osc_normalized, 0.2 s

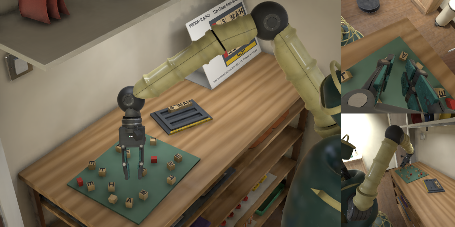R 647 186 94, -31 46 -83, 84 54 -1, 26. Base. Camera -11 1078 1150, 41 -69 -60, -86 -51 0

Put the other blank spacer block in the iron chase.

[0.107, 0.271, -0.035, 0.017, 0.009, -0.409, 0.54, 0.000, 0.000, 0.000]
